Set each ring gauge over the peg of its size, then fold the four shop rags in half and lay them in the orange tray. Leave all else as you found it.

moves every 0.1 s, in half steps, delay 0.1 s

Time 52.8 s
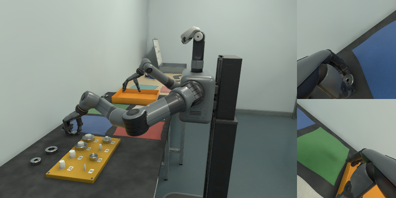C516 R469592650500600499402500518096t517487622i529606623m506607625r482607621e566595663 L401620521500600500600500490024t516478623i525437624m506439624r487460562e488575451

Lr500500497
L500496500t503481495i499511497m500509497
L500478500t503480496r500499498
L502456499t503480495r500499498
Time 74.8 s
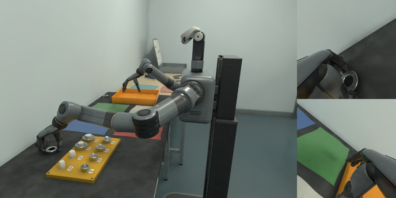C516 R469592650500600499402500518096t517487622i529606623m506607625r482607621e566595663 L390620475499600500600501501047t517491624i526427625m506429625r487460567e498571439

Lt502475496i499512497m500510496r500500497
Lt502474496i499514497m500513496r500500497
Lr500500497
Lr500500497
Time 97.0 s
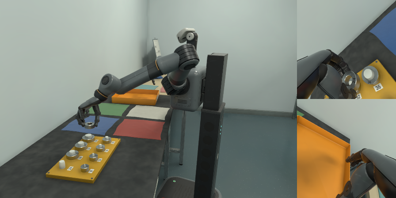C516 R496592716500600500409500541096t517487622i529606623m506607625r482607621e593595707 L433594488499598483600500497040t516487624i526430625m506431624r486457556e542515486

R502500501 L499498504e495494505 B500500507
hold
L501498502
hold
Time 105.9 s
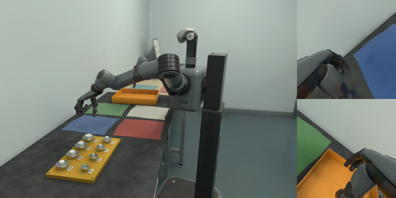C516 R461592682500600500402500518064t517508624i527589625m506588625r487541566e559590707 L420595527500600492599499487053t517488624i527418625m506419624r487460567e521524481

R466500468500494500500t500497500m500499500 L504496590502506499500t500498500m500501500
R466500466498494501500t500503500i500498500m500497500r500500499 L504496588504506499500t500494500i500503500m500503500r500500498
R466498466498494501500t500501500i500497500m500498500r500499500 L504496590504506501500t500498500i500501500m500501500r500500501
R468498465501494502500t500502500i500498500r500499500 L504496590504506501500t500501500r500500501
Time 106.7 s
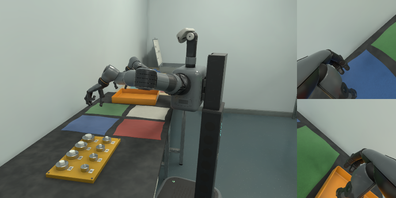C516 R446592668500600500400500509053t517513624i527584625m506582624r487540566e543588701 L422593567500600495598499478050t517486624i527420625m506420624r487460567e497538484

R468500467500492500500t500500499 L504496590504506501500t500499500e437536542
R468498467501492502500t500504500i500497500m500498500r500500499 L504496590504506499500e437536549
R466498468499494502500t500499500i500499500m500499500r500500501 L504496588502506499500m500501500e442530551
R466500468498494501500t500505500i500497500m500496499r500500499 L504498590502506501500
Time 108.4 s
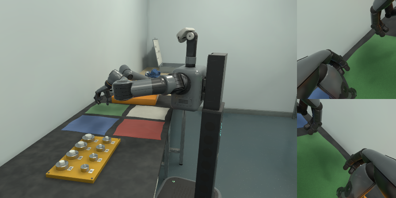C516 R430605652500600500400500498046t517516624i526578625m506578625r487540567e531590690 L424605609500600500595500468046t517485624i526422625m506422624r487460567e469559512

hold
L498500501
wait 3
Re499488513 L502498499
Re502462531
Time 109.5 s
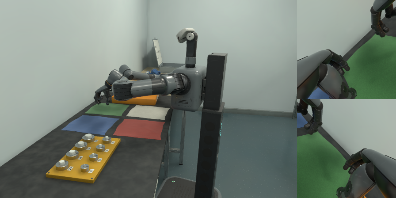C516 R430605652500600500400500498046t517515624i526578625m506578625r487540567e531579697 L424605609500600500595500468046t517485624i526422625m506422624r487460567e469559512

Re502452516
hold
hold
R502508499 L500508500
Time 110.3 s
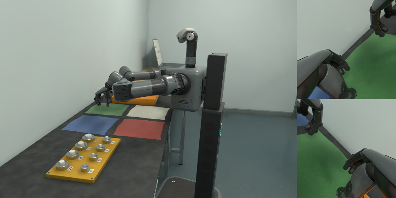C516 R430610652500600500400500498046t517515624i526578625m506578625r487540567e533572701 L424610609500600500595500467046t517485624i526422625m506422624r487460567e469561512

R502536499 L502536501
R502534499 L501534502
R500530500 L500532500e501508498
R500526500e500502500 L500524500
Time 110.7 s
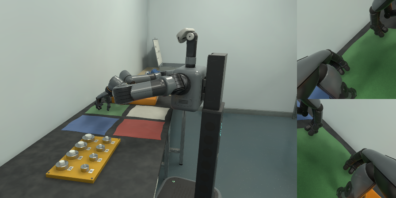C516 R431616652500600499400500498046t517515624i526578625m506578625r487540567e533575700 L424616610500600500595500467046t517485624i526422625m506422624r487460567e469564512

R500518500 L500514500
R501504502500500500500 L502508499
hold
hold
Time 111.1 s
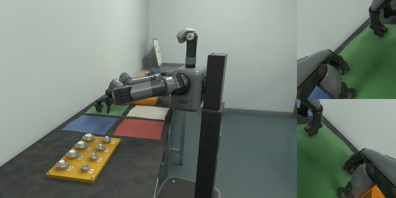C516 R431620652500600499400500498046t517516624i526578625m506578625r487540567e534575700 L424620610500600500595500467046t517484624i526422625m506422624r487460567e469565512

hold
R500504500t500503500i500499500m500499500 L500504500t500497500i500502500m500501500
Rt500510499i500495500m500495499r500500498 Lt500490498i500505499m500504499r500500498
Rt501519497i499491499m500491498r500500497 Lt501481496i499510498m500509498r500500497
Rt502527494i499487498m500487497 L498504501t502473494i499513498m500513497
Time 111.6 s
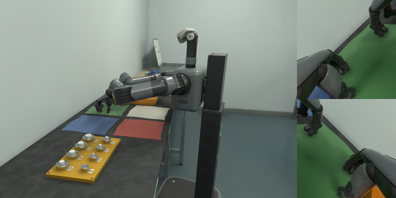C516 R431620652500600499400500498035t517523623i526575625m506574624r487540565e534575700 L425620610500600500595500468034t517477623i526427624m506426624r487460565e469565512

Rt502524493i499487497m500488497r500500497 Lt502478494i499512498m500512497r500500497
Rt501513496i499489498r500500497 L500502500i499510498m500509498r500500497
R502502501t498484505i500502501m500504503r500500503 Lt498515505i500497502m500496503r500500503
Lt498519506
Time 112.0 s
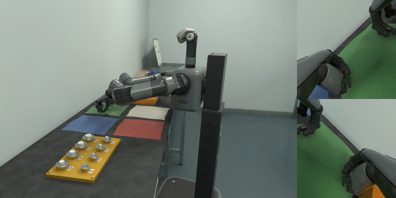C516 R430620652500600499400500498002t519544617i525564623m506562621r487540562e534575700 L424621610500600500595500468002t519456617i525437622m506438621r487460562e469565512

Rt499485505i500503502m500504503 Lt498515505i500495502m500496503
Rm500500501
Rt500499501m500498501 Lt500499501i500500501m500502501
Rt500503500i500499500m500499500 Lt500496500i500501500m500501500
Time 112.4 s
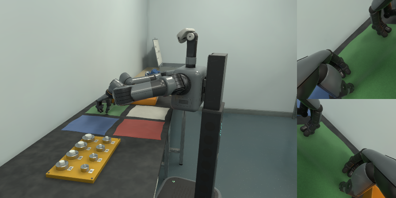C516 R431620652500600499400500498021t517529623i525567625m506566625r487540567e534575700 L424620610500600500595500467022t517472623i525434625m506433625r487460567e469565512

Rt501511498i500496499m500496499r500500498 Lt501490498i500504499m500504499r500500498
Rt501517495i499492498m500492497r500500497 Lt501484496i499507498m500507498r500500497
Rt502518495i499491498m500492497 Lt501484495i499507498m500507497
Rt502516494i499490497m500492497r500500497 Lt502485495i499508498m500507497r500500497
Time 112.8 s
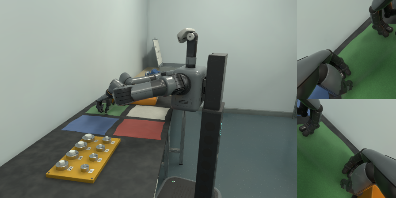C516 R431620652500600499400500498006t518540621i525564624m506561623r487540565e534575700 L424621610500600500595500467008t517462621i525437624m506438623r487460564e469565512

Rt501507498i499492498m500496499r500500497 Lt501492497r500500497
Rt498487505i500503501m500503503r500500503 Lt500496499m500502500
Rt499489504i500503501m500504502 Lt498513505i500499501m500497503r500500504
Rt500498501i500498500m500499500r500500501 Lt499507503m500498502r500500504
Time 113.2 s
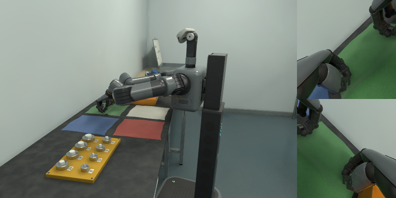C516 R431620652500600499400500498000t518543621i525560623m506558623r487540564e534575700 L424621610500600500595500468000t518453619i525442623m506443621r487460561e469565512

Rt499494502i500500501m500501501r500500502 Lt499512504i500497501m500497502r500500505
Rt500504499m500498500r500500499 Lt500503501r500500502
Rt501512496i500495498m500494498r500500498 Lt501494499i500501500m500502500r500500499
Rt502520492i499492497m500490496 Lt502485494i500506498m500507497r500500497
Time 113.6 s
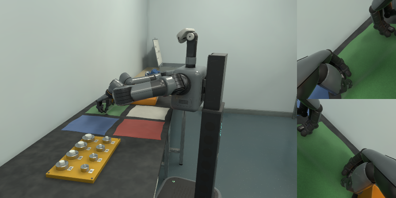C516 R431620652500600499400500498000t518543621i525559624m506557623r487540565e534575700 L424621610500600500595500467005t517462622i525441624m506441624r487460566e469565512

Rt502514494i499493497m500493497r500500497 Lt502480492i499509497m500509496
Rt501508497i500495499r500500497 Lt502486494r500500497
Rt499487504i500500502m500505503r500500504 Lt501492497i500506498m500503499r500500497
Rt500493503i500502501m500502502r500500504 Lt499512505i500497502m500496504r500500503
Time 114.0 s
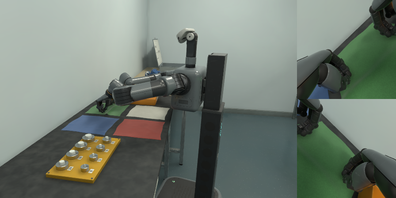C516 R431620652500600499400500498000t518548620i525558623m506553622r487540562e534575700 L424621610500600500595500468000t518452619i525442623m506446621r487460563e469565512

R500502500t499489503i500500501m500504502r500500505 Lt499510504i500497501m500496503
Rt499500502i500497501m500497501 Lt500501501i500501500m500500501r500500503
Ri500497501 Lt500500501i500502501m500503501r500500502
Ri500495500 Lt500499501
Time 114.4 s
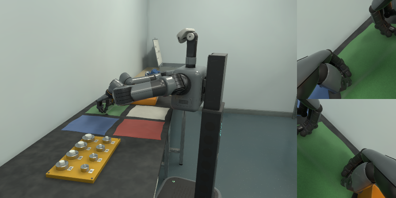C516 R431620652500600499400500498000t517540624i524556625m506554625r487540567e534575700 L424621610500600500595500468000t517457622i524442624m506445624r487460566e469565512

Rt500505500i499493499m500495500 Li500503501m500504501
Rt500506500m500495500 Lt500498501i500505500m500505500
Ri499494499m500495500 Lt500497501i499506500m500501500
Rt501512496i499493498m500495497r500500499 Lt500496500i499506499
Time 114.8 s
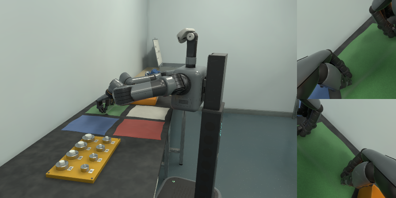C516 R431620652500600499400500498000t516541625i524553625m506550625r487540567e534575700 L424620610499600500595501467000t517458624i524445625m506447626r487460567e469565512

Rt503523491i499487495m500491494r500500497 Lt500495499i499506499m500503499
Rt504531486i499483493m500487492 Lt501487495i499508497m500508497r500500498
Rr500500497 Lt503478491i499513495m500513494r500500497
Rr500500497 Lt504472487i499516493m500515492r500500497
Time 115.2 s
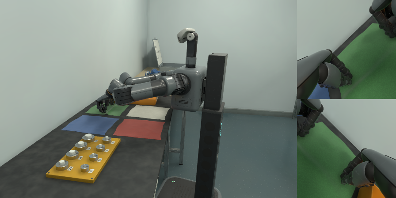C516 R431620652500600499400500498000t516543624i524551625m506547623r487540564e534575700 L424620610499600500595501467000t516456624i524447626m506449625r487460566e469565512

Rr500500497 Lr500500497
Rr500500497 Lr500500497
Rr500500497 Lr500500497
Lr500500497
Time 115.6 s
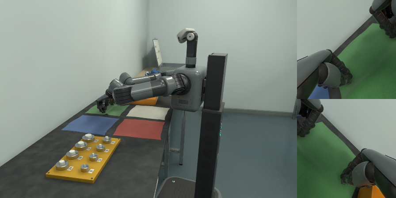C516 R431620652500600499400500498000t516543624i524550625m506547623r487540560e534575700 L424620610499600500595501468000t516454623i524447626m506450624r487460562e469565512

Rr500501497 Lt504475488r500500497
hold
Rr500501498 Lr500499498
Rr500501499
Rr500501499 Lr500499499
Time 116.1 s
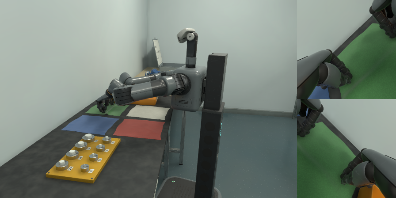C516 R431620652500600499400500498000t516543624i524550625m506547623r487541557e534575700 L424620610499600500595501468000t516454623i524447626m506450624r487459558e469565512

Rr500501499 Lr500499499
Lr500499499
Lr500499499
Lr500499499
hold
hold
hold
hold
hold
hold
hold
hold
hold
hold
hold
hold
hold
hold
hold
hold
hold
hold
hold
hold
hold
hold
hold
hold
hold
hold
hold
hold
hold
hold
hold
hold
Rm500490494
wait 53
R499496502 L500496500
R499488502 L500488500
R498480501 L500480500
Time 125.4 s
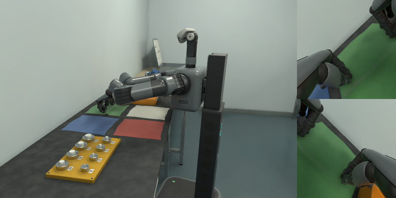C516 R431620652500600499400500498000t516543624i524550625m506547624r486543556e534575701 L424620610500600500595500468000t516454623i524447626m506450624r486457556e469565512

R499478498 L500478500
R499484498 L500486500
Rt501500499i500501500m500504501r500500501 Lt501503500i500502499m500499500r500500501
Rt500498499i500502500m500505501r500499505 L500500500t500504500i500501500m500498501r500501504
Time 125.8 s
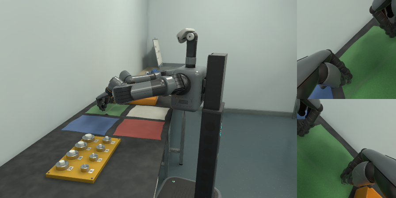C516 R431616652500600499400500498000t516543624i524550625m506547624r486543556e533573701 L424616610500600500595500467000t516454623i524447625m506450624r486457556e469563512

Rr500498507 Lr500502507
Rt500500499r500498507 Lt500500499i500502499m500499500r500502507
Rt500504498i500498499m500499500 Lt500498499r500501505
Rt501505498r500500501 Lt500497499i500502499m500501499
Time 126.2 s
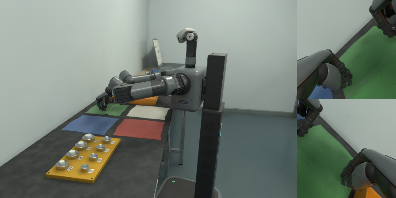C516 R431616652500600499400500498000t516540624i524553625m506552624r487541563e533573701 L424616610500600500595500467000t516459624i524447626m506449625r487459563e469563512

Ri500498499r500501498 Lt500496499i500502499m500502499r500500499
R500498500 L500498500i500503499
R502490499 L500490500r500500498
R502486499r500500499 L500486500r500500498
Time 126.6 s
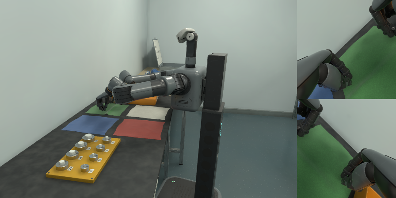C516 R431616652500600499400500498000t516541623i524552625m506551625r487541563e533573701 L424616610500600500595500467000t516458623i524447625m506449624r487459564e469563512

R500490500m500498499
L500496500
hold
hold
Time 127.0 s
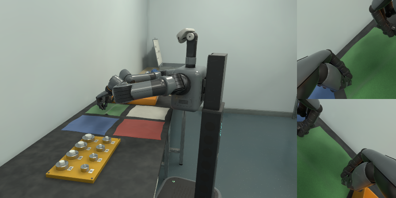C516 R431614652500600499400500498000t516541623i524552625m506551624r487541562e533572701 L424614610500600500595500468000t516458623i524447625m506449624r487459562e469563512

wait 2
Lt500498499i500499500
Lt500510502i501486503m500494502r500501505
Lt499524503i503469503m500473505r501500526
Lt499543501i504454499m500460503r499478552
Lt501545497i503465497m500453498r496443554
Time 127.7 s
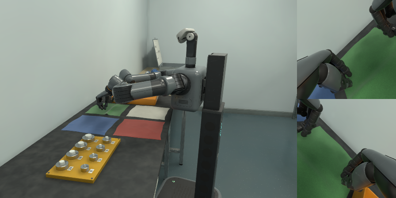C516 R431614652500600499400500498000t516541623i524552625m506551624r487541562e533573701 L424614610500600500595500467012t516466625i525434628m506442627r487462569e469563512

Li502479496m500468496r495439533
Li501489497r496453508
Lt500507498m500493498r498482499
Lr499491499
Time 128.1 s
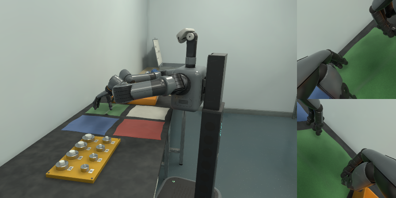C516 R431614652500600499400500498000t516541623i524552625m506551624r487541562e533573701 L424614610500600500595500467096t517510622i529396624m506395625r483399622e469563512

Lt500502500
hold
Rt500501500i500502501m500499500
Rt500488503i501516504m500506502r500497507
Rt498471504i503533504m500527505r501501532
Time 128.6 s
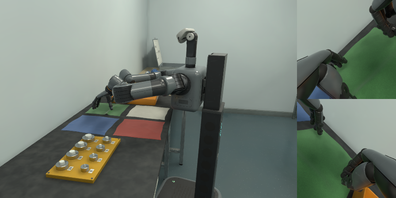C516 R431614652500600499400500498000t516541623i524553625m506551624r487541562e533573701 L424614610500600500595500467096t517513622i529394623m506393624r482394621e469563512

Rt500456501i504545499m500548502r499527555
Rt502464498m500547498r495565551
Rt503475497r495564528
Rt501484496i501512497m500514497
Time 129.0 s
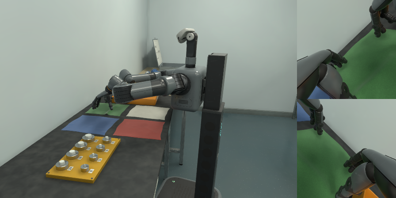C516 R431614652500600499400500498074t516503626i528595627m506593628r486563617e533573701 L424614610500600500595500467096t517513622i529394623m506393624r482394621e469563512

Rr499516497
hold
Rm500501499
R500502500 L502502499
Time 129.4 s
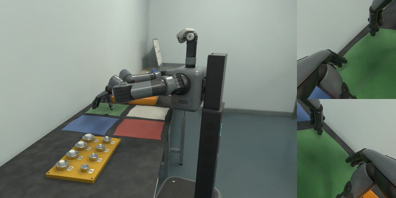C516 R431614652500600499400500498096t517487622i529606623m506606625r482606621e533573701 L424614610500600500595500467096t517513622i529394623m506393624r482394621e469563512

R502510499 L501510502
R504518501500502500500 L499518502501500502500
R502522501 L499520502
R502522499501502502500 L501520502502498499500
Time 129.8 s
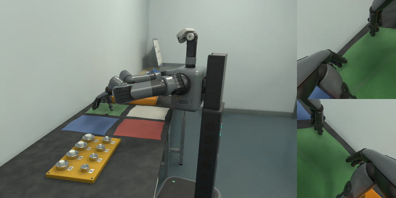C516 R431616652500600499400500498096t517487622i529606623m506607624r482607621e534574701 L424616610499600500595501467096t517513622i529394623m506393624r482394621e469564512

R502522499 L499520502502498501500
R502520499501502502500 L499520502
R502512501
L500504500
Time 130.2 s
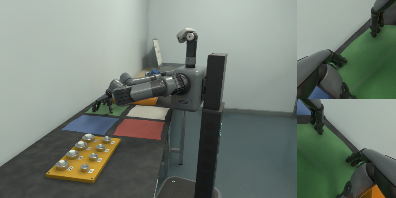C516 R431620652499600500400499500096t517487622i529606623m506607624r482607621e534576701 L424621610499600501595502468096t517513622i529394623m506393624r482394621e469566513

Rm500500501
Lt501500500
Rt500502501i499492502m500496501r500496500 Lt501498501i500503501m500504500r500502500
Rt500508502i499487502m500490500r501491500 Lt500492501i499508501m500509500r501508500
Rt500512502i498484501m500488500r501487500 Lt500489502i499511501m500513500r501511500
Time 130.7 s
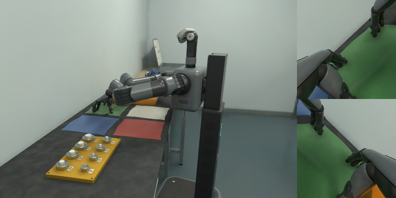C516 R431620652498600500400498500096t517488622i529602624m506607625r482605621e534576701 L424621610499600501595502468096t517513622i529395624m506395624r482395621e469566513

Rt500514501i499489500m500488500r501487500 Lt500487501i499512500m500513500r501511500
Ri499490499m500487500r501487500 Lt500488502i499512500m500513501r501511500
Rt500503501i500495500m500487500r501494500 Li500505500m500511500r501511500
Ri500499500m500499500r500496500 Li499505500m500505500r500504500
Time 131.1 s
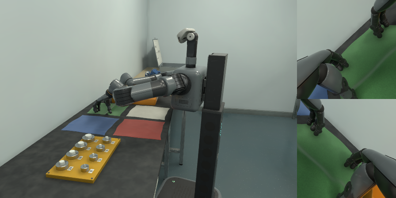C516 R432620652498600500400498500078t516496623i527587624m506595624r484589621e534576701 L424620611499600501595502468078t516505624i527411625m506409625r483409621e469566513

Rt501513501i499493500m500497500r500496500 L496508499t501502500i500501500m500500499r500504500
Rt501524501i499487499m500495500 Lt501491502i499508500m500503500r501506500
Rt502531500i499484499m500493500 Lt501479502i499513500m500507500r501507500
Rt502530499i499487499m500492500r500497500 Lt501471501i499516499m500509500
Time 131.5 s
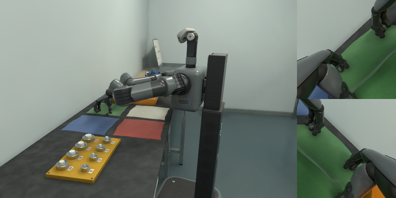C516 R432620652499600500400499500067t516500624i526578624m506589624r484584621e534576701 L424620610499600501595501468071t516503624i527416625m506414624r484416621e469566513

R494510500t502528498i499491499m500493500r500495500 Lt501473499i499512498m500507499r500503500
Rt502521497i500493499m500493500r501492500 Lt502475498i499509498m500506499r500504500
Rt501492499i502516501m500502500r500503500 L491510498t502481497i500506499m500506499r500505500
R492512502t501486499 Lt501506498i501484501m500493501r499494500
